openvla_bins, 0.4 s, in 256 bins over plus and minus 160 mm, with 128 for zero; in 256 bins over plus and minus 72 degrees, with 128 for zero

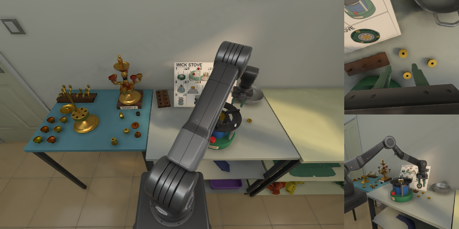R 410 -63 986, 0 67 74, 97 18 -16, 46. Base. Head 0 48. Camera 1575, 0 -67 -75

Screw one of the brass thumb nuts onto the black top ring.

135 146 160 128 127 128 108 128 128 128 128 128
